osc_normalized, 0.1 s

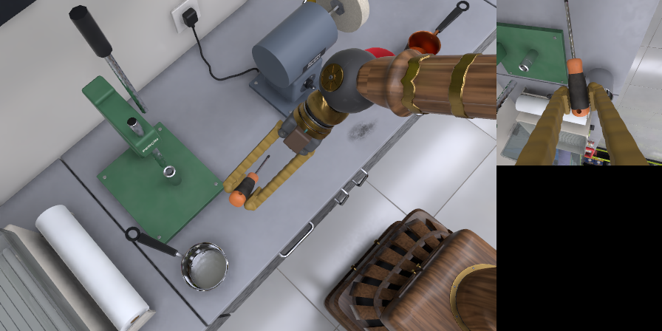R 618 296 201, 18 61 -78, -95 -11 -30, 31. Camera 425 416 968, 28 -20 -94, -70 -71 -5

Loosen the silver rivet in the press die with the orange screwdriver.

[0.020, 0.070, 0.034, 0.104, -0.033, 0.018, 1.00]
